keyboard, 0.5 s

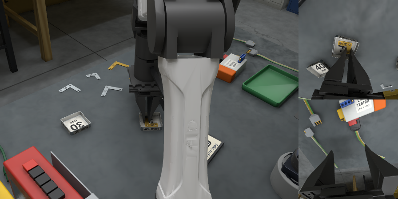R 255 384 860, 5 100 0, -70 3 -71, 75. L 33 488 529, 0 100 -2, -99 0 -17, 9. Camera 501, 5 63 77, 100 -8 0

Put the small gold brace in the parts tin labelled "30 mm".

L> a29 r32 s4 q5 x4
